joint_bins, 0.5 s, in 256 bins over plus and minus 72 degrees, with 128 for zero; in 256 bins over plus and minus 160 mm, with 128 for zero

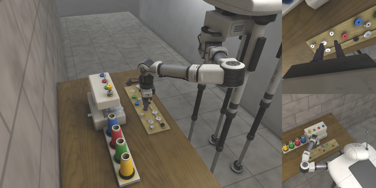R joints -72 98 95 122 86 81 -36, 643 81 96, 1 0 -100, -23 -97 0, 33. Torso joints 582. Base. Camera 949 869 775, -27 -77 -58, -94 33 0

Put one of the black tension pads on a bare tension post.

132 127 131 135 132 127 153 77 128 128 128 128
